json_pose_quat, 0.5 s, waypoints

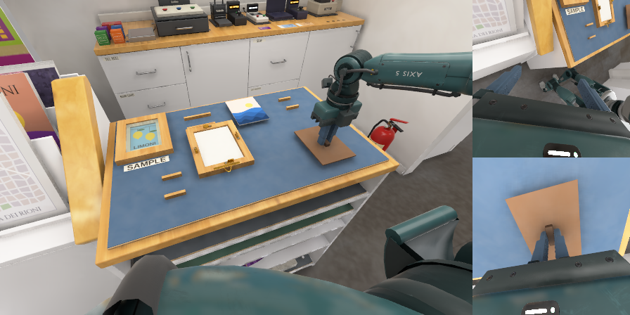R 451 -428 38, -1 0 -100, -1 -100 0, 13. L 386 389 184, 21 -55 -81, -57 -74 36, 110. Base. Head -20 46. Camera 105 -28 440, 65 -24 -72, -34 -94 0
{"right": {"position": [0.451, -0.428, 0.038], "rotation": [0.001, 1.000, -0.006, -0.004], "gripper": 0.013}, "left": {"position": [0.386, 0.389, 0.184], "rotation": [0.249, 0.915, -0.260, 0.184], "gripper": 0.110}, "base": [0.000, 0.000, 0.000], "head": [-0.349, 0.801]}

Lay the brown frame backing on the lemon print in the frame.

{"right": {"position": [0.474, -0.363, 0.069], "rotation": [-0.007, 1.000, -0.002, 0.004], "gripper": 0.000}, "left": {"position": [0.386, 0.389, 0.185]}}
